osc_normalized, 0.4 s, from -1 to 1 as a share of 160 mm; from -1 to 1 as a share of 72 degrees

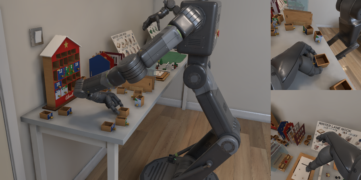R 382 -461 337, 0 50 -86, 100 0 0, 96, tips 15 -12 123, 21 106 124, 4 106 125, -13 107 122, -28 104 102. L 297 293 29, -72 -2 -69, -3 100 0, 27, tips 15 -17 124, 15 -74 126, 6 -43 74, -10 -40 66, -22 -39 60. Base. Camera -179 1388 587, 32 -88 -35, -94 -35 3

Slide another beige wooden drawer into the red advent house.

[0.000, 0.000, 0.000, 0.000, 0.000, 0.000, -1.00, 0.000, 0.000, 0.000, 0.000, 0.000, 0.000, 0.000, 0.000, 0.000, 0.000, 0.000, 0.000, 0.000, 0.000, 0.000, 0.003, 0.004, 0.006, 0.010, 0.005, 0.003, 0.80, 0.009, -0.132, -0.030, 0.016, 0.119, -0.036, 0.000, 0.005, -0.015, 0.001, 0.002, -0.016, 0.005, 0.000, -0.019, 0.000, 0.000, 0.000]
